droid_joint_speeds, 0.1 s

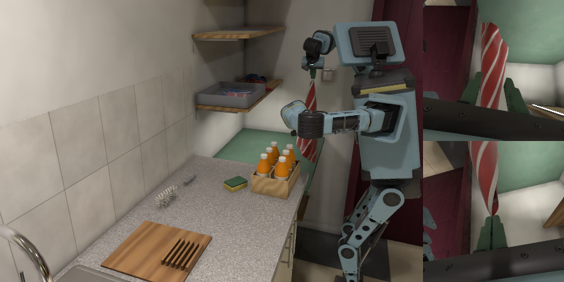R joints 159 17 -112 98 128 -116 -26, 353 -160 1320, 0 -56 -83, 100 1 -1, 1. L joints 107 50 -99 123 -61 37 -46, 368 43 1088, -6 -79 -61, 98 -16 11, 40. Torso joints 494. Base. Camera 96 1740 1659, 39 -85 -36, -91 -41 -2

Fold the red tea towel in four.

[0.00, 0.00, 0.00, 0.00, 0.00, 0.00, 0.00, 0.99, 0.00, 0.00, 0.00, 0.00, 0.00, 0.00, 0.00, 0.64, 0.000, 0.000, 0.000, 0.00]
